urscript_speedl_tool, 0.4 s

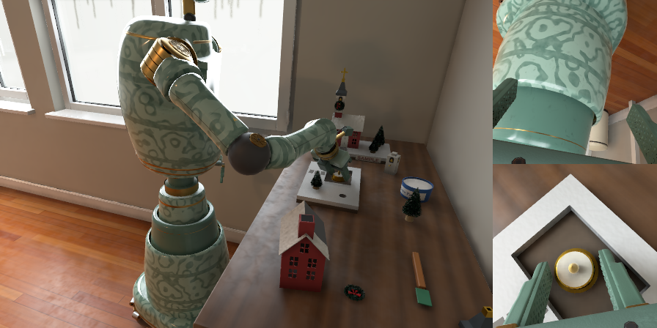R 307 450 922, 47 79 39, 64 -1 -77, 48. L -169 696 1343, -5 82 -57, 100 1 -8, 110. Base. Camera 1323, 1 41 91, 100 -1 0

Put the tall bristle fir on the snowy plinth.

speedl(in_tool([0.019, 0.007, -0.044, -0.01, 0.00, 0.01]), a=5) # right
rq_move(143) # right
speedl(in_tool([0.000, 0.000, 0.000, 0.00, 0.00, 0.00]), a=5) # left
rq_move(0) # left
set_base([0.000, 0.000, 0.000])
